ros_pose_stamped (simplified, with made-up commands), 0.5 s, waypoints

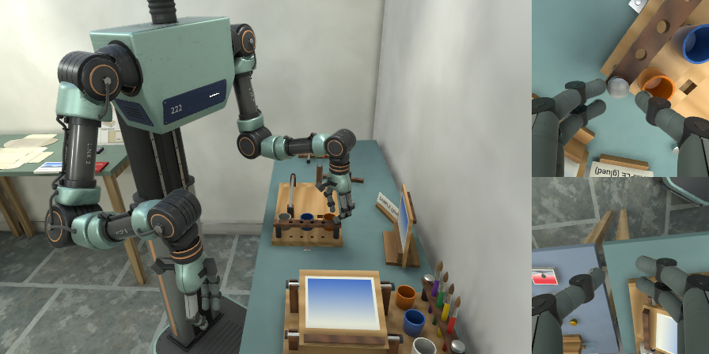R 414 -320 192, 11 2 -99, -45 89 -3, 29, tips 0 -24 146, 12 23 146, -12 23 146. L 433 230 120, -1 0 -100, -90 44 1, 28, tips 0 23 146, 12 -22 146, -12 -22 146. Base. Camera 832 -629 767, -54 69 -48, 81 59 -6
right_pose: {position: {x: 0.4135, y: -0.3202, z: 0.1919}, orientation: {x: -0.231, y: 0.971, z: -0.004, w: 0.056}}
right_gripper: {position: 0.0293}
right_thumb: {thumb_x: 0.0000, thumb_y: -0.0238, thumb_z: 0.1455}
right_index: {index_x: 0.0115, index_y: 0.0226, index_z: 0.1462}
right_middle: {middle_x: -0.0115, middle_y: 0.0227, middle_z: 0.1463}
left_pose: {position: {x: 0.4326, y: 0.2299, z: 0.1200}, orientation: {x: 0.529, y: -0.848, z: -0.001, w: 0.003}}
left_gripper: {position: 0.0278}
left_thumb: {thumb_x: 0.0000, thumb_y: 0.0233, thumb_z: 0.1457}
left_index: {index_x: 0.0115, index_y: -0.0216, index_z: 0.1461}
left_middle: {middle_x: -0.0115, middle_y: -0.0217, middle_z: 0.1463}
base: {forward: 0.0000, left: 0.0000, turn_left: 0.000}

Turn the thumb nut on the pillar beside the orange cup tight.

right_pose: {position: {x: 0.4131, y: -0.3202, z: 0.1923}, orientation: {x: -0.231, y: 0.971, z: -0.004, w: 0.056}}
right_gripper: {position: 0.0294}
right_thumb: {thumb_x: 0.0000, thumb_y: -0.0239, thumb_z: 0.1455}
right_index: {index_x: 0.0115, index_y: 0.0227, index_z: 0.1461}
right_middle: {middle_x: -0.0115, middle_y: 0.0228, middle_z: 0.1463}
left_pose: {position: {x: 0.4305, y: 0.2259, z: 0.1160}, orientation: {x: 0.880, y: -0.476, z: 0.000, w: 0.002}}
left_gripper: {position: 0.0281}
left_thumb: {thumb_x: 0.0000, thumb_y: 0.0222, thumb_z: 0.1445}
left_index: {index_x: 0.0115, index_y: -0.0217, index_z: 0.1461}
left_middle: {middle_x: -0.0115, middle_y: -0.0221, middle_z: 0.1464}
base: {forward: -0.0001, left: 0.0001, turn_left: 0.000}
